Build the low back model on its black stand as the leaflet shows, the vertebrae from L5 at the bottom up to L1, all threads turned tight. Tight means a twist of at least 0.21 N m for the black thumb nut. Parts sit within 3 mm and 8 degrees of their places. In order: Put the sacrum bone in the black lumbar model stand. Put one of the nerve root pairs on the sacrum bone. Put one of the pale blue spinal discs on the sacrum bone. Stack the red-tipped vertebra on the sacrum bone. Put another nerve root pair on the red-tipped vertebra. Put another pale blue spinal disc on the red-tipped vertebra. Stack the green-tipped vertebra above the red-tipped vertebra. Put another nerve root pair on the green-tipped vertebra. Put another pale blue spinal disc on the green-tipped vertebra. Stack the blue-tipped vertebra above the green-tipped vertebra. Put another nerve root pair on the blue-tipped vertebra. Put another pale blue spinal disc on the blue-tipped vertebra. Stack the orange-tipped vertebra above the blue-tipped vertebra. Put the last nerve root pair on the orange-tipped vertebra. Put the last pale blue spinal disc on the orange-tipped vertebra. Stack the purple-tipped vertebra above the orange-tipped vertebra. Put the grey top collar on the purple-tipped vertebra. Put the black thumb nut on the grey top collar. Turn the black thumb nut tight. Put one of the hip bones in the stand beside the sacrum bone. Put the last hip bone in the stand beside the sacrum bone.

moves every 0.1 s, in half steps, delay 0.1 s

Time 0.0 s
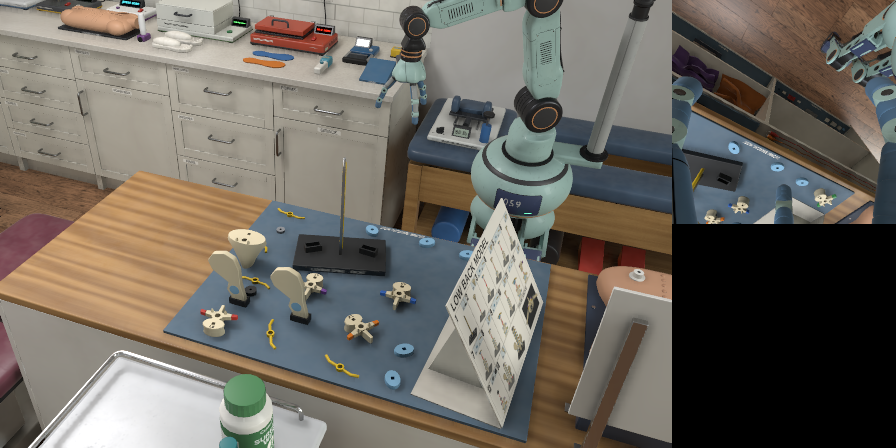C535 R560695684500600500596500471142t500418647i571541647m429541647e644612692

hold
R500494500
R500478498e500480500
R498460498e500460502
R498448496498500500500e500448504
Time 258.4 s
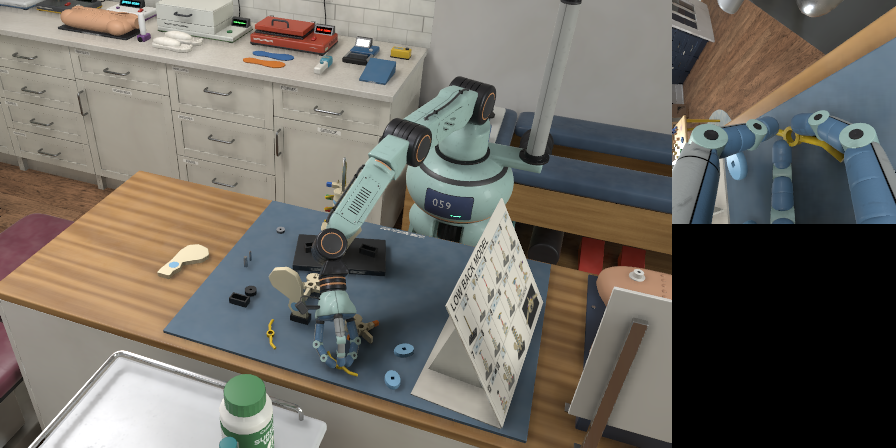C535 R511754489511564424492576564016t500486645i515507645m485507646e551681601

R500462500
R500462500
R500476502
R500490500
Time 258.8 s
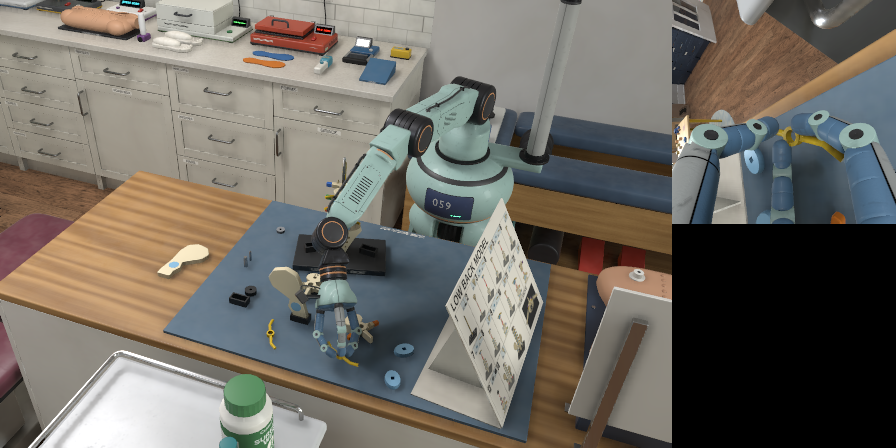C535 R511746489511564424492577564016t500486645i515507645m485507646e552674602

hold
hold
hold
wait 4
R522494504498498498500
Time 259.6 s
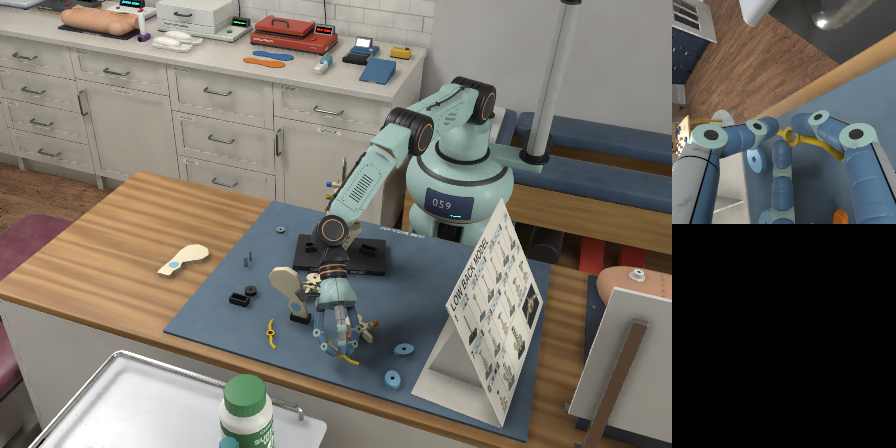C535 R511746489511564424492576564016t500486645i515507645m485507646e552673602

R547486509494494495500
R574476518492492495500
R591472532493494493500
R597474549494496495500
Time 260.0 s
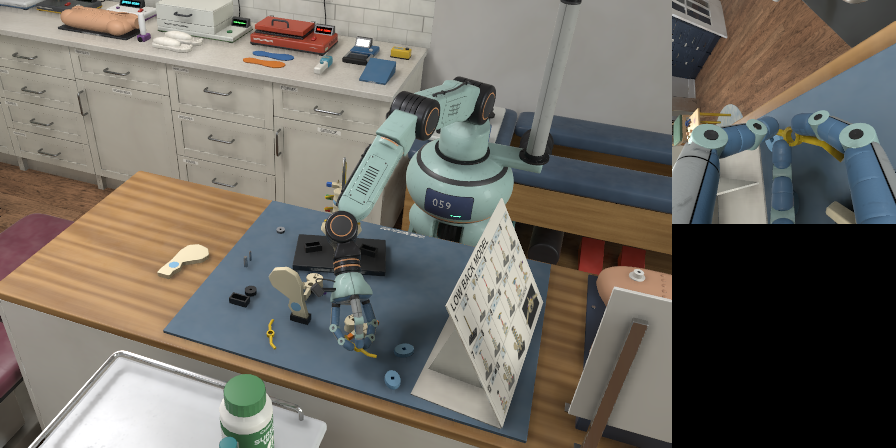C535 R523742492516561422492579560016t500486645i515507645m485507646e554663602

R596480563496498498500
R589492574500500498500
R582506583504502500500
R569524586506504505500
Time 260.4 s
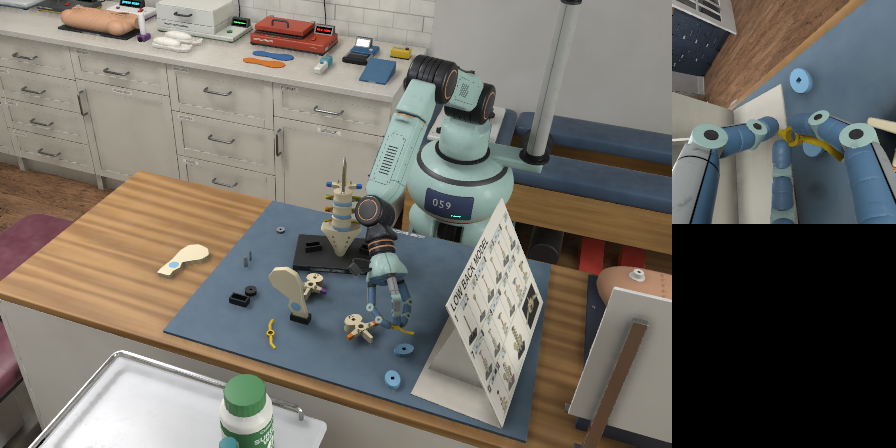C535 R543739506516559421493581559016t500486645i515507645m485507646e563641606

R557540585508506505500
R539542567508504505500
R525532547508502505500
R511518525
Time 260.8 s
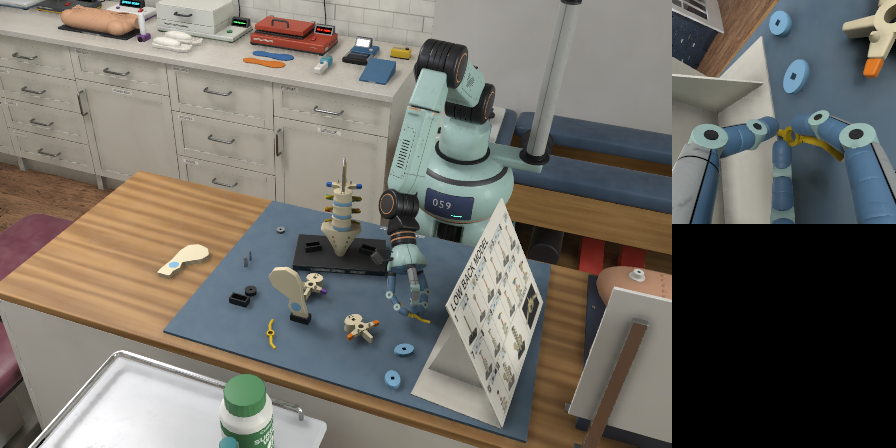C535 R554746522511563423492578562016t500486645i515507645m485507646e568633609

hold
hold
hold
hold
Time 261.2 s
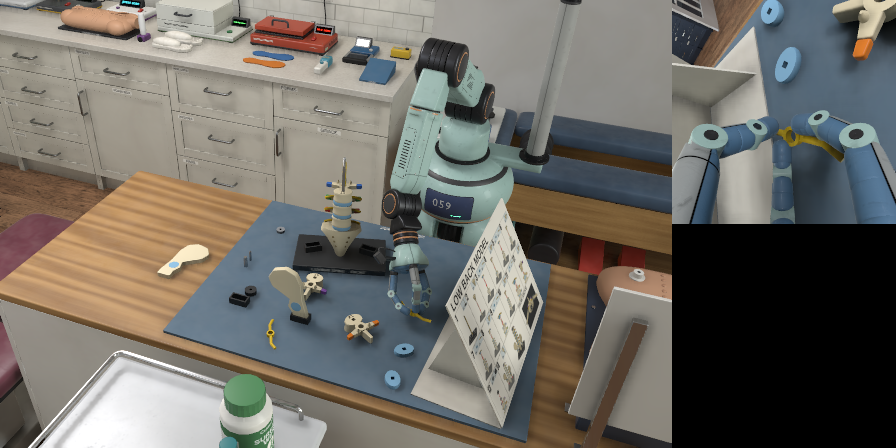C535 R554748524510564424492577564016t500486645i515507645m485507646e569632610

hold
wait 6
R502520498
R502540498
R500540498
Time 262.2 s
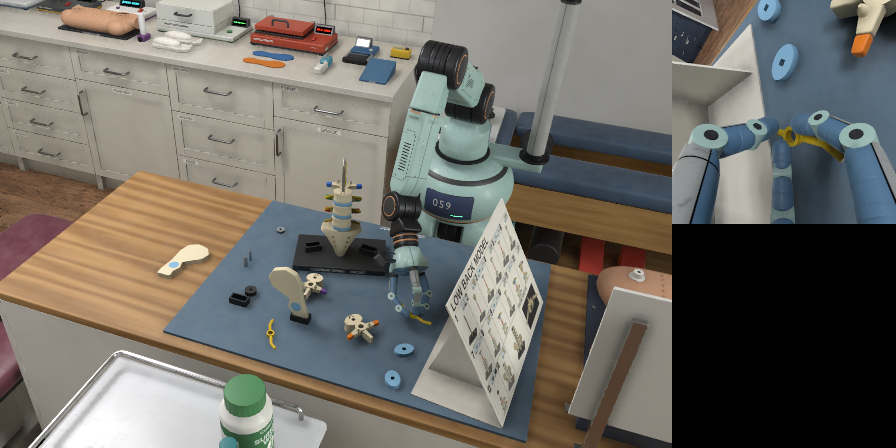C535 R555751524511564424492577564016t500486645i515507645m485507646e569633609

R498530498502500500500
R500516500
hold
Rt500498501i499501500m502501499
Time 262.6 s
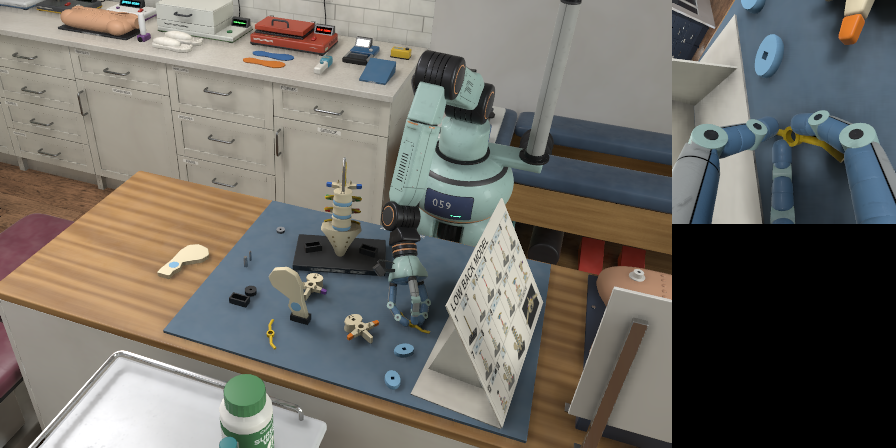C535 R555756524511565425492576564016t500486645i515507645m485507646e567638606

Rt500494501i502503501m498503500
Rt500491501i504504501m495505500
Rt500493501i504504501
Ri504504501m496503501
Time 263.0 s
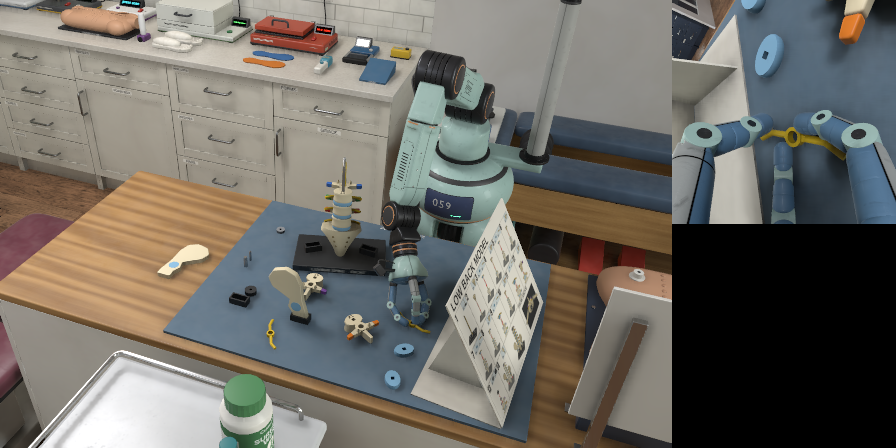C535 R555756524511565425492576564024t500479646i517509646m483509646e567638606

Ri504503501m497503501
Ri504504501m497503501
Ri504504501
Ri504504501
Rm497503501
R498500504m497504502
R496484520i504504502
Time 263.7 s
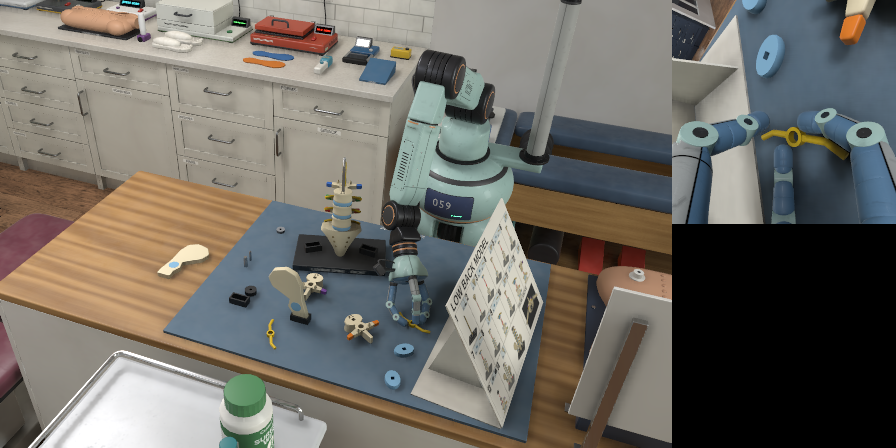C535 R555756524511565425492576564030t500477647i520511646m480511646e568638606

R494468536
R494454534i499500500m501500500
R497452526i498498499m502498499
R498470514i497498499
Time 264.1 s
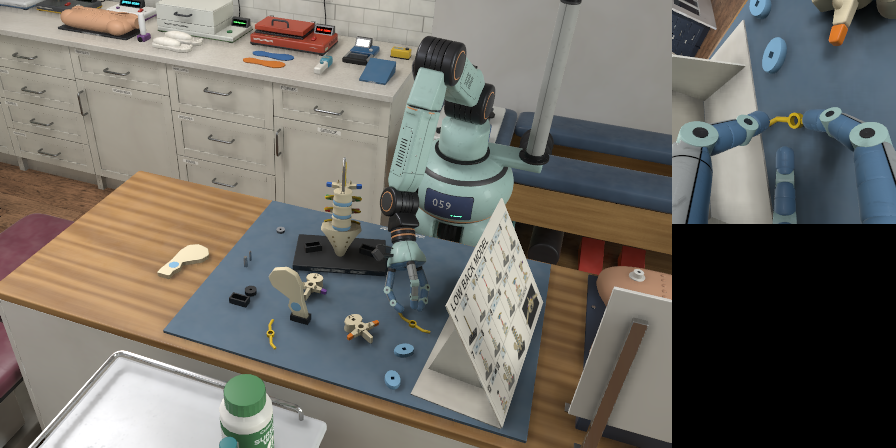C535 R554748530510565424492576564034t500477647i522514647m479514648e568632611

hold
Ri499499500
hold
hold
